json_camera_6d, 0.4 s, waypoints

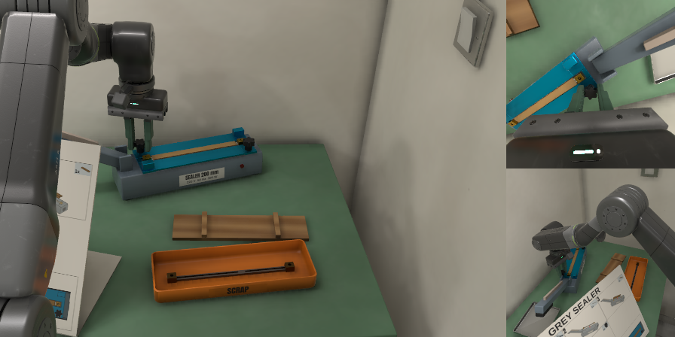R -235 -51 1296, -6 83 56, -99 -11 6, 24. Base. Camera 780, 5 -83 -56
{"arm": {"position": [-0.235, -0.051, 1.296], "rotation": [-0.112, 0.548, -0.829, -0.992, -0.111, 0.061], "gripper": 0.024}, "base": [0.000, 0.000, 0.000]}

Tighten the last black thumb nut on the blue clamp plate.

{"arm": {"position": [-0.234, -0.053, 1.297], "rotation": [-0.828, 0.274, -0.490, -0.559, -0.484, 0.674], "gripper": 0.000}, "base": [0.000, 0.000, 0.000]}
